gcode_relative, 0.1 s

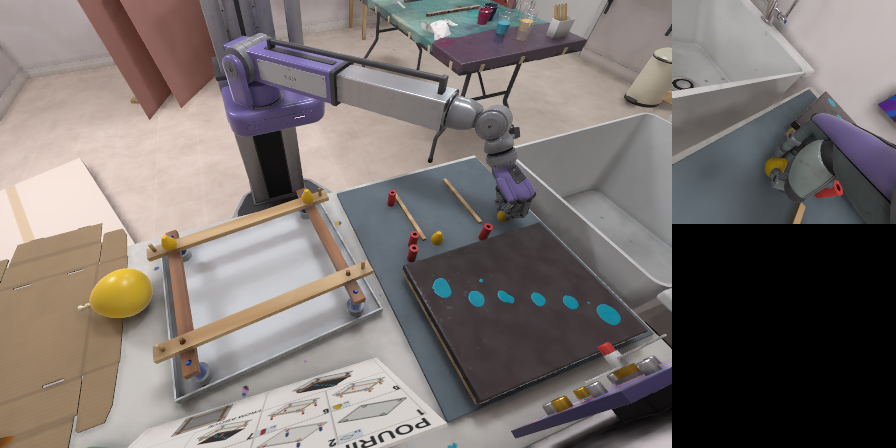R 768 493 35, 0 0 -100, 96 26 0, 15, tips 15 32 121, 24 62 123, 6 62 122, -8 30 72, -17 31 64. Base. Camera 1147 -75 639, -62 19 -76, 32 95 -3

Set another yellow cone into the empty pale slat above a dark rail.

G91 G1 X1.3 Y-11.1 Z12.2 A0.0 B0.0 C0.0 S0.0
M100 (index) -0.8 -1.5 -0.4
